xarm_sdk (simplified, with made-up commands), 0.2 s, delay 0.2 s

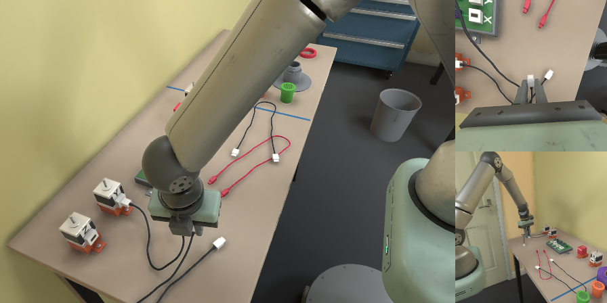R 485 220 62, 4 -17 -98, -97 -24 0, 14. Camera 300 488 578, 28 -66 -70, -92 -38 -1
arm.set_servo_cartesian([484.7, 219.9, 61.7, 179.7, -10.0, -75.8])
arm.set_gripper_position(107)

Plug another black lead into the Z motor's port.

arm.set_servo_cartesian([543.3, 260.5, 67.3, 179.9, -10.2, -39.3])
arm.set_gripper_position(0)
